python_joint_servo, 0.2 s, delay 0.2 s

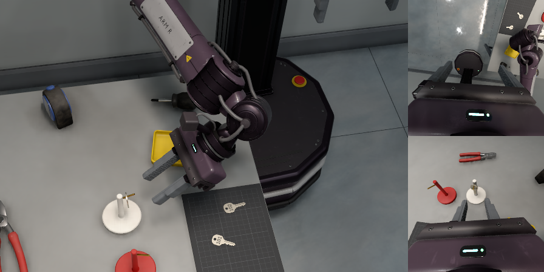R joints 35 35 -39 73 -27 -100 127, 576 -429 75, 8 -78 -62, -99 -11 1, 40. L joints 130 -14 -118 61 -78 52 161, 504 -92 361, 0 0 -100, 0 -100 0, 110. Torso joints 811. Camera 1167 -551 1097, -54 19 -82, 26 96 4
right.servo_j([0.610, 0.610, -0.678, 1.277, -0.463, -1.737, 2.217])
right.gripper.move(0.040)
left.servo_j([2.272, -0.245, -2.052, 1.065, -1.361, 0.901, 2.805])
left.gripper.move(0.110)
torso.move(0.811)

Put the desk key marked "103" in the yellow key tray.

right.servo_j([0.678, 0.550, -0.748, 1.136, -0.406, -1.749, 2.258])
left.servo_j([2.273, -0.245, -2.050, 1.066, -1.362, 0.901, 2.807])
